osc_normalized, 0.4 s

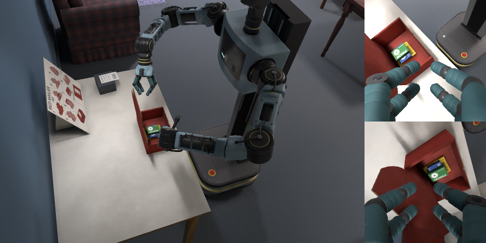R 475 -116 843, 14 40 -91, -85 52 10, 22, tips 19 -19 131, 19 19 131, -19 19 131, -19 -19 131. L 439 172 848, -24 -57 -79, -77 61 -20, 14, tips 18 15 131, 19 -15 131, -19 -15 131, -19 15 131. Base. Camera 675 832 1839, -24 -57 -79, -94 33 5

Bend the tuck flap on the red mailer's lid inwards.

[0.264, -0.232, 0.085, 0.142, -0.125, 0.607, 0.59, 0.000, 0.000, 0.000, 0.000, 0.000, 0.000, 0.000, 0.000, 0.000, 0.000, 0.000, 0.000, 0.387, -0.203, 0.245, -0.322, 0.358, 0.562, 0.75, 0.000, 0.000, 0.000, 0.000, 0.000, 0.000, 0.000, 0.000, 0.000, 0.000, 0.000, 0.000, 0.000, 0.000, 0.000]
